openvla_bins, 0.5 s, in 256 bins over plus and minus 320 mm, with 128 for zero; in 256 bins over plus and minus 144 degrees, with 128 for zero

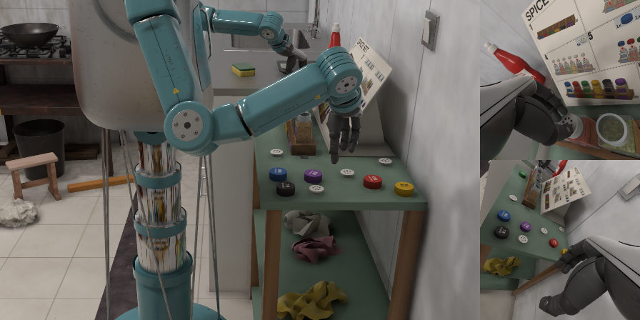R 209 -19 1177, -2 91 41, 49 -35 80, 54, tips 15 12 124, 21 81 126, 4 81 125. L 184 -262 1900, -1 91 42, -75 27 -60, 16, tips 15 -33 124, 21 -66 126, 4 -63 125. Base. Camera 680, 1 -91 -41

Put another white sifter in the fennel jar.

128 128 128 128 128 128 143 128 128 128 128 128 128 128 128 128 117 125 104 128 139 133 152 128 133 128 128 123 128 128 121 128 128 128 128
